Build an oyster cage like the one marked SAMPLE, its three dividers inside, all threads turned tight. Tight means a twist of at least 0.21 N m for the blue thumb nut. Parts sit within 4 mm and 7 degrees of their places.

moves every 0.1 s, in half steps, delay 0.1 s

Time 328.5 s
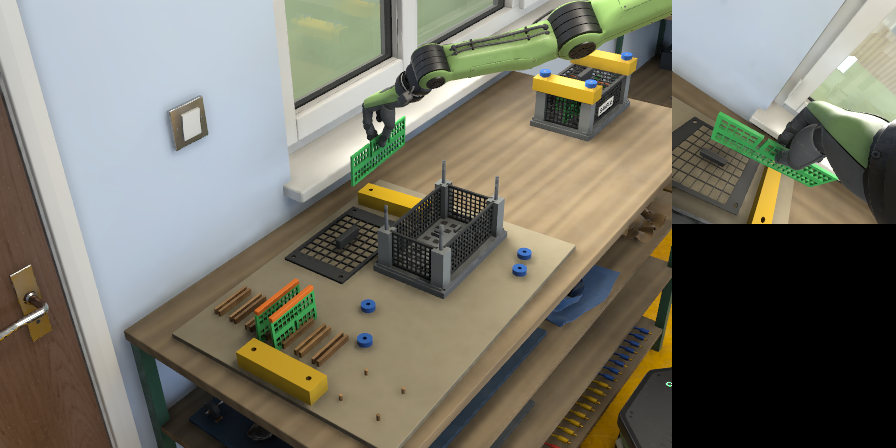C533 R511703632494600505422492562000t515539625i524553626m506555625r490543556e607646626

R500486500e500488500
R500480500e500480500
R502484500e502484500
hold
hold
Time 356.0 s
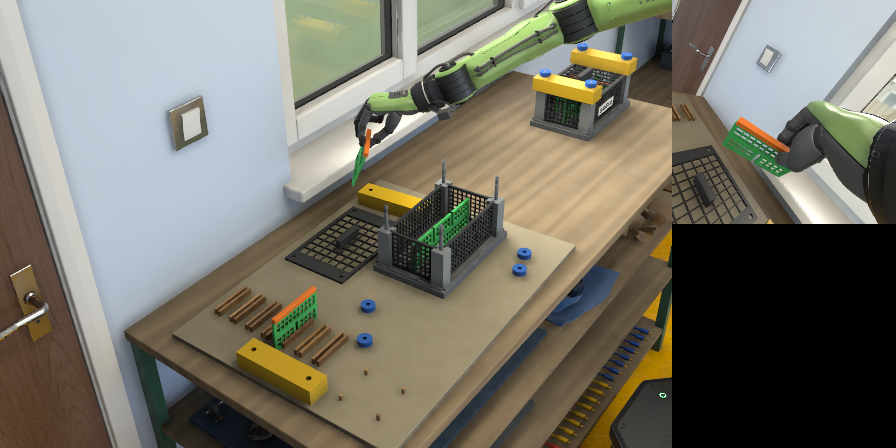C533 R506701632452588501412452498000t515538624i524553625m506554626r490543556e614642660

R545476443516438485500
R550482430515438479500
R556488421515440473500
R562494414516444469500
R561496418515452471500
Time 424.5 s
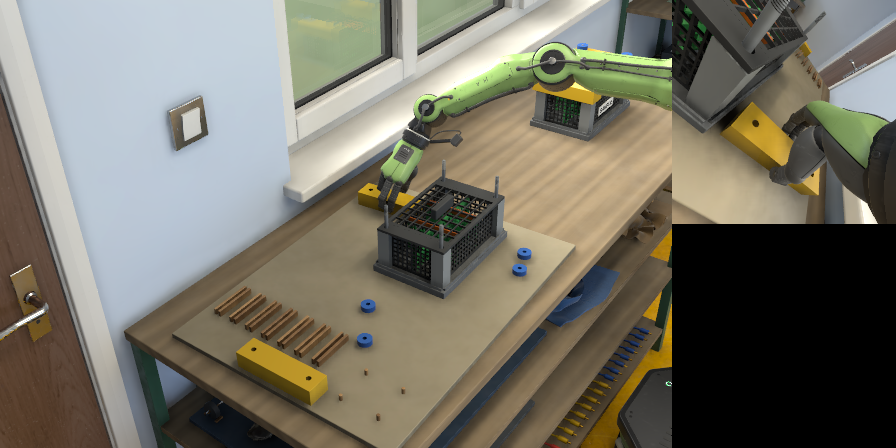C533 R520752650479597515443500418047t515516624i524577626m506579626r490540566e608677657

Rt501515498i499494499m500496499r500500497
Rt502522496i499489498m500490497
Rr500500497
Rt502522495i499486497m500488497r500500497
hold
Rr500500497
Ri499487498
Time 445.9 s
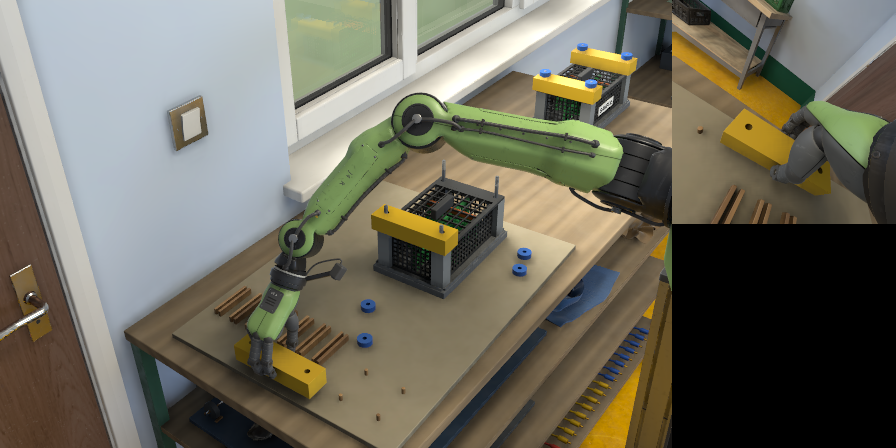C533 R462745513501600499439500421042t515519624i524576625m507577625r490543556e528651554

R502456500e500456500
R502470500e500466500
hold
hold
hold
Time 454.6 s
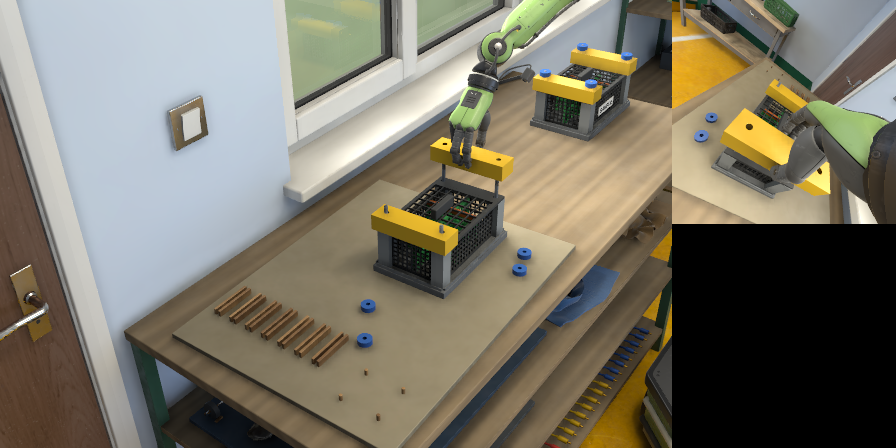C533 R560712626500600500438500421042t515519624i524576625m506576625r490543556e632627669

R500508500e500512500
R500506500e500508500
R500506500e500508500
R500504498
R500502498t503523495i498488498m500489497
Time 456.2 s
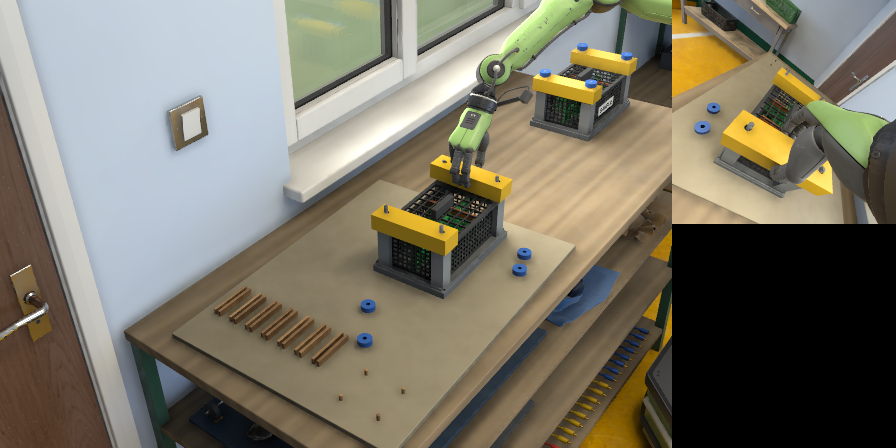C533 R560724626500600500438500421042t515519624i524576625m506576625r490543556e632641669

hold
hold
hold
hold
R500500500
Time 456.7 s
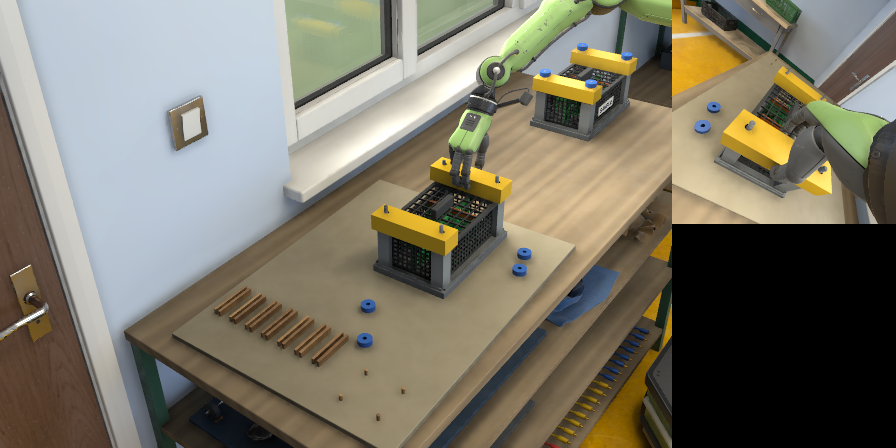C533 R560724626500600500438500421042t515519624i524576625m506576625r490543556e632640669

R500502500
R500506500e500506500
R500506498e500508500
R500506500e500508500
hold
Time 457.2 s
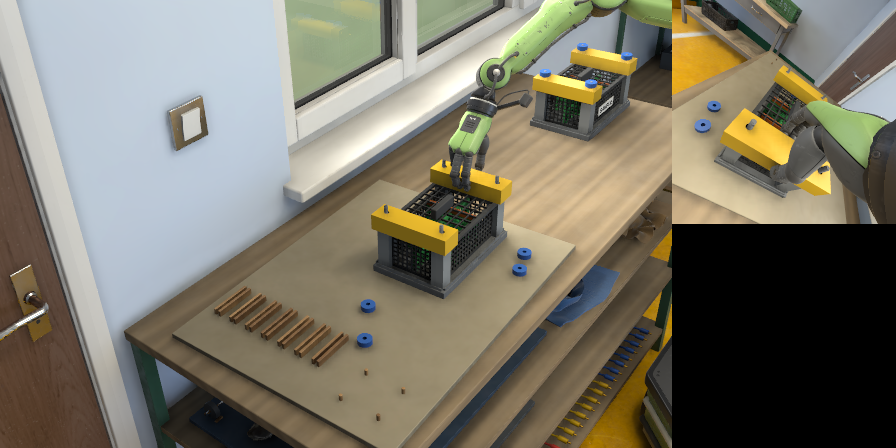C533 R560725625500600500438500421042t515519624i524576625m506576625r490543556e632642669

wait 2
Rt501512498i499494499m500494498
Rt499500500i500499500m500499500
Rt500498500i500501500m500501500
Rt500497500i500503500m500503500
R500502500t500497500i500504500m500504500
Rt500493500i500507500m500507500r500499502
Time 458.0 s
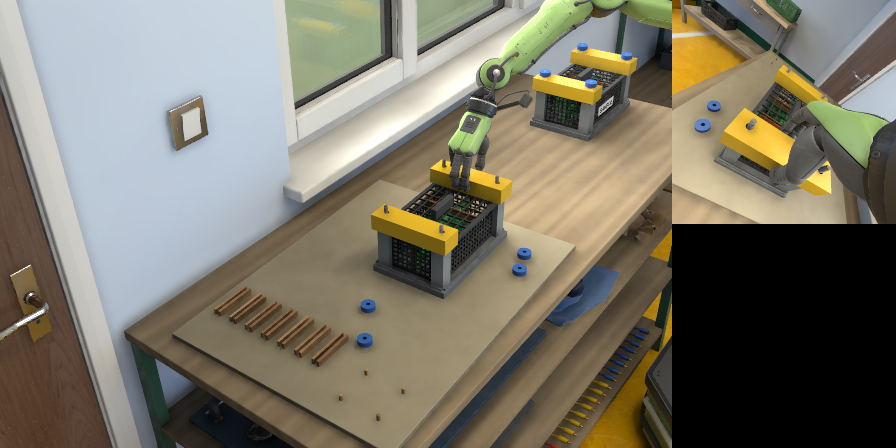C533 R560726626500600500438500421049t515515624i524579625m506580625r490543556e632642669

Rt500495500i500504500m500504500r500499505
Rr500499505
Rr500499506
Rr500499505
Rr500499504
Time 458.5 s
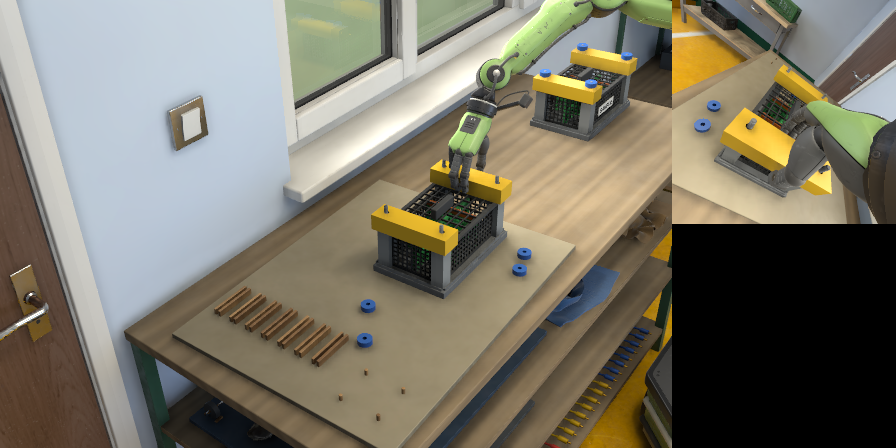C533 R560726626500600500438500421058t515510624i524583626m506584625r490541564e632642669

hold
hold
R500496500
R500488500e500488500
R500474500e500474500
R502460499e500462500
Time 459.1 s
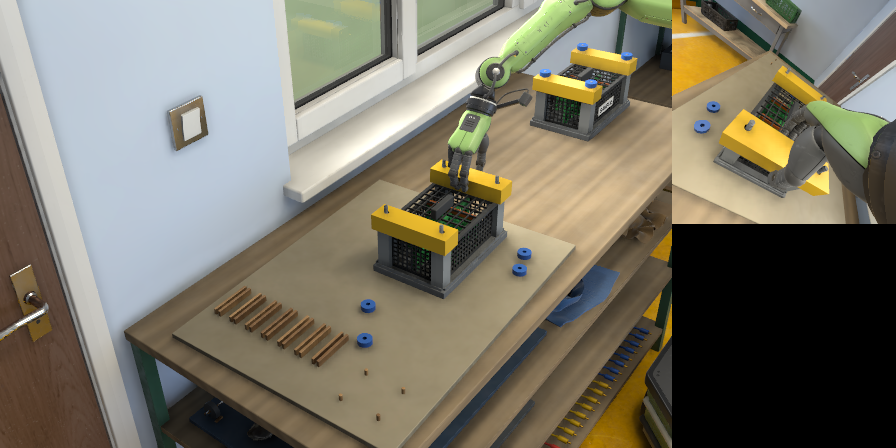C533 R560723626500600500438500421058t515510624i524583626m506584625r490540566e632639669

R502450499e500454502
R502442500e501452502
R502444500e501452502
R502452500e500454502
R502452500e500454500
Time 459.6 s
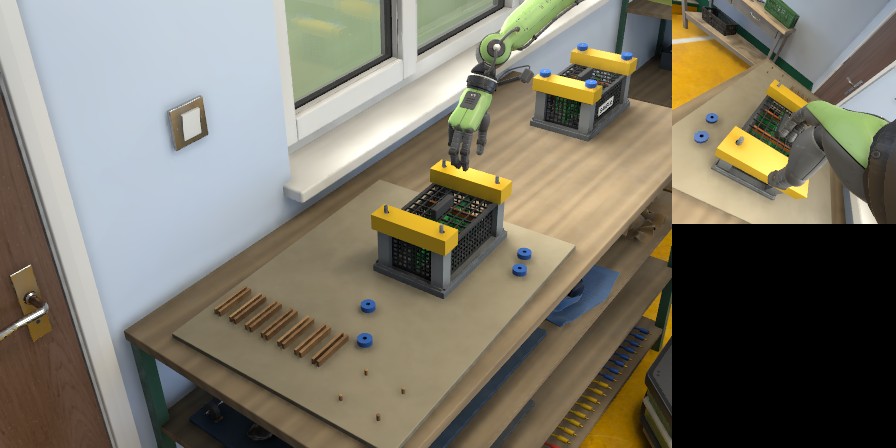C533 R560709625501600499439500421058t515510624i524583626m506584625r490540566e632627669

R502454500e500456500
R502452500e500454500
R504452501e500454502
R502452500e500454502
R502452500e500454500
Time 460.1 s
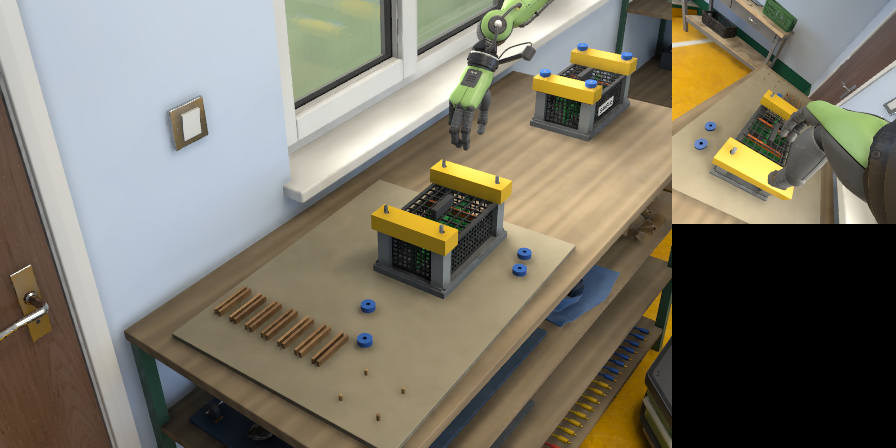C533 R560697625501600499439500421058t515510624i524583626m506584625r490540566e632614669

R502454500e500454500
R502456500e500456500
R502466500e500458500
R502480499e500474500
hold
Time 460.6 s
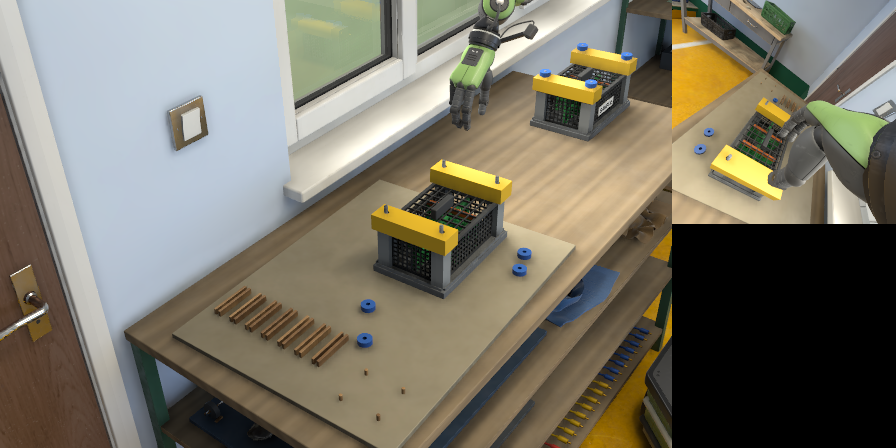C533 R560688626500600500438500421058t515510624i524583626m506584625r490540566e632604669

hold
hold
Rt500499500i499502500m500497499
Rt500493501i497509501m499483492
Rt500485500i494517500m499467475
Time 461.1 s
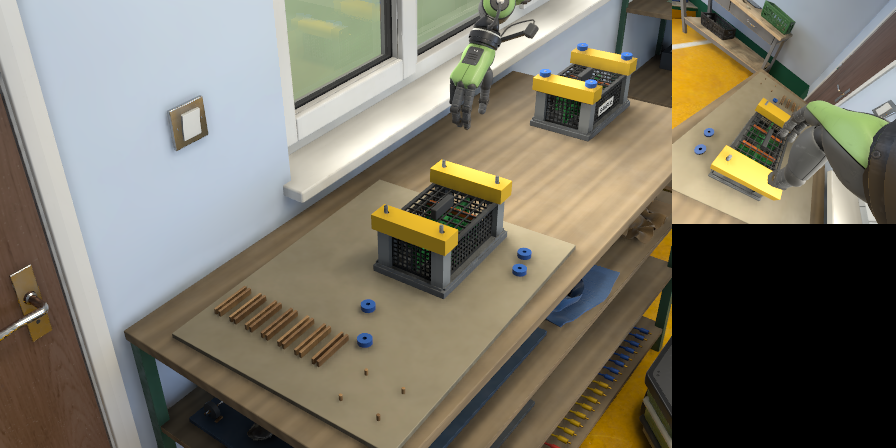C533 R560688625500600500438500421059t515508625i522587626m506577623r490540566e632604669

R500498500t501481498i494518498m500467459
Rt501485498i497512498m500479462
Ri498506498m500493480
Ri498502499m501498493
Rm501500495
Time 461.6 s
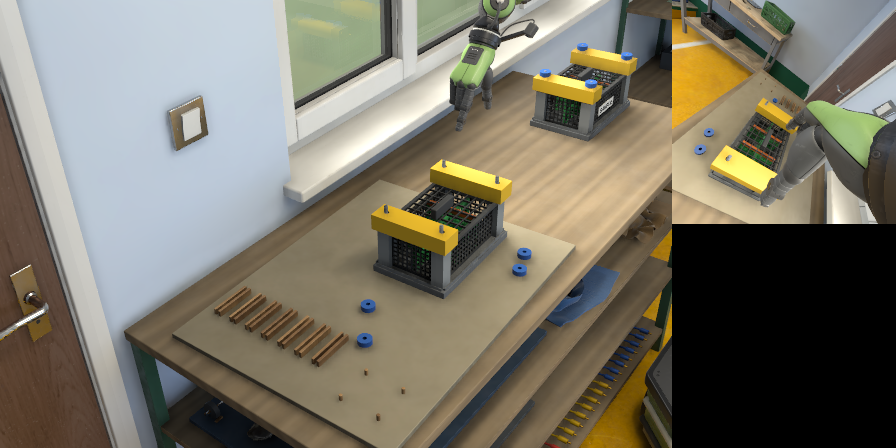C533 R560688625500600500438500421071t515488623i516604624m506543579r490540566e632604669

R501500502t500502501i499498501
R500508518495502505500t499511501i499490501
R498516543487508511500t500512501i500488501
R495528571479516520500t500513501i500487500
R493540589471522526500i500489500
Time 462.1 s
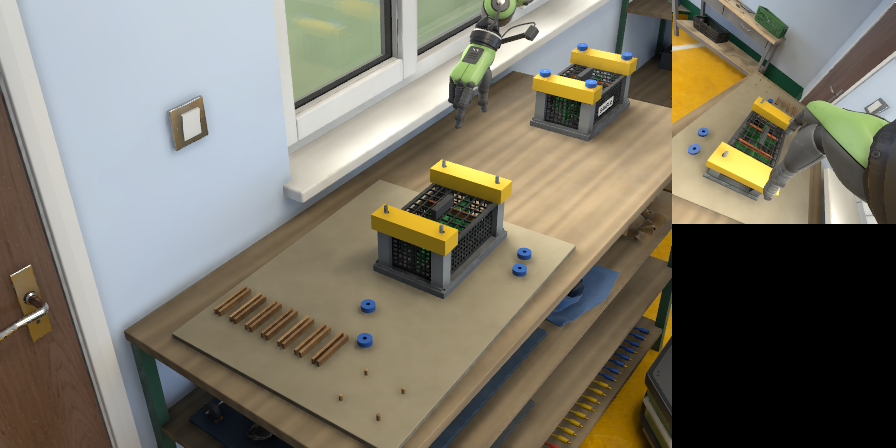C533 R559691633492599492434489426052t515500626i515591625m507544574r490540566e634608681

R495552587471528528500i500488500
R497562571471534526500t500503498i500490500
R498568549474540522500t500508499i500495500
R499576531477546519500t500510500i500497500
R500586516481552512500t500501500i500497500
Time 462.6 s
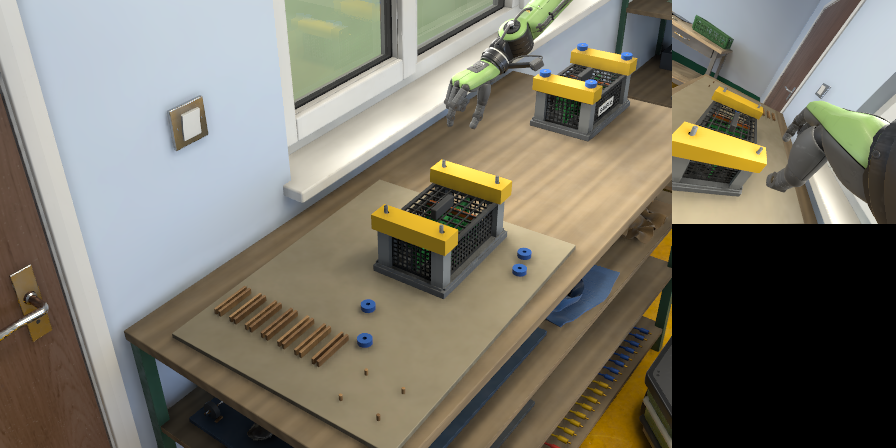C533 R557707649465590476421458456035t515511624i515578626m507544574r490540566e647640707

R499596506483558502500t500506500i500491499m500500499r500500499
R501600494483560492500t500503500i500501500m499500500r500500501
R504598484483558484500t500504500i500503500r500500501
R505598479483554475500t500502500
R510598476486550472500
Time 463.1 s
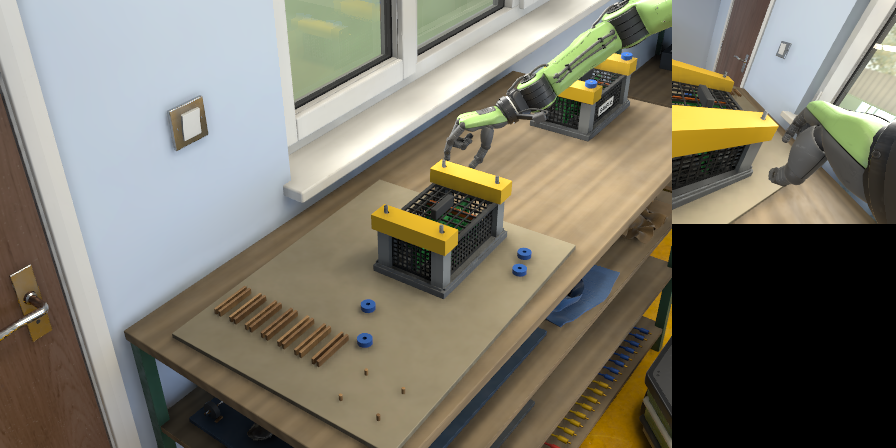C533 R558732648462591481407463508030t515515625i515577625m506544574r490540566e658677695

R525592467495540470500
R541580458504528468500m501500500
R561556451511512472500
R579534447514496477500
R589520448512484484500
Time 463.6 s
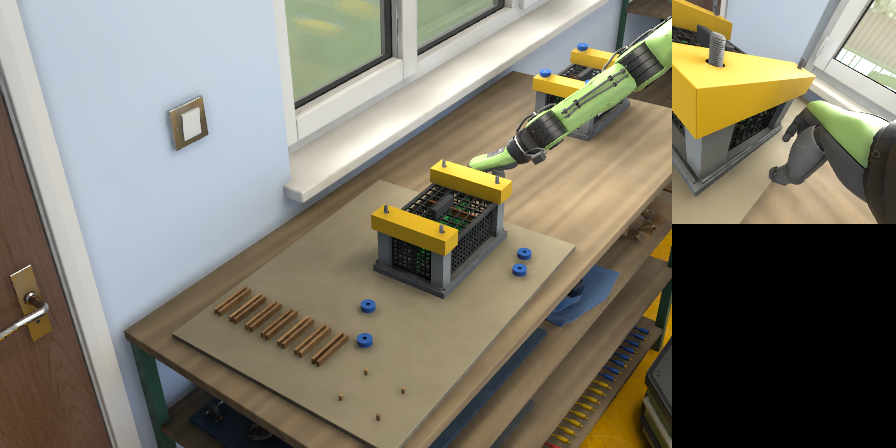C533 R571750637483598491404486526029t515516624i515577625m507544574r490540566e662690678

R595516449509478488500
R595512447507474489500
R594508443506470491500
R584504432504468493500
R571500420501468494500
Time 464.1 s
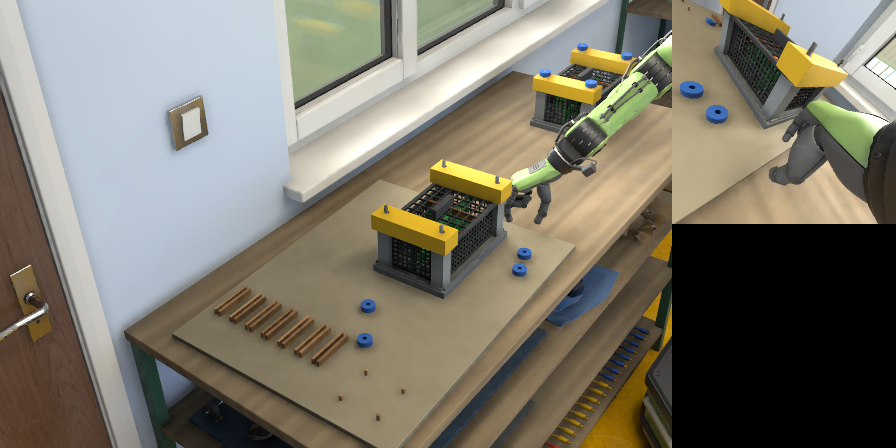C533 R595753623493600495400493501029t515516624i515577625m507544574r490540566e673696680

R532490411503474495500
R488482406505482495500
R455476413505490495500
R443474429505494495500
R450476451505498495500
